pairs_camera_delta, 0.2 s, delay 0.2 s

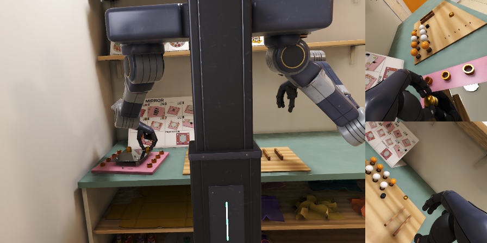R 431 -62 1189, 3 94 34, -22 -32 92, 50, tips 15 14 124, 24 79 126, 6 79 125, -10 41 66, -22 39 60. L -176 128 1419, 6 98 20, -99 9 -14, 23, tips 16 -27 124, 23 -65 125, 6 -65 124, -10 -40 59, -21 -40 53. Base. Camera 460, -6 -98 -20

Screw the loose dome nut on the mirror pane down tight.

R: position x=+0 y=+0 z=+0 grip=-1 thumb thumb_x=+0 thumb_y=+0 thumb_z=+0 index index_x=+1 index_y=+0 index_z=+0 ring ring_x=+0 ring_y=+0 ring_z=+0 little little_x=+0 little_y=+0 little_z=+0 | L: position x=+0 y=+0 z=-1 rotation rx=-2.8 ry=-43.6 rz=-8.9 grip=-1 thumb thumb_x=-1 thumb_y=-2 thumb_z=-1 index index_x=+0 index_y=+1 index_z=+0 middle middle_x=+0 middle_y=+0 middle_z=+0 ring ring_x=+1 ring_y=+0 ring_z=+0 little little_x=+0 little_y=+0 little_z=+0 | base forward=+0 left=+0 turn_left=+0.0
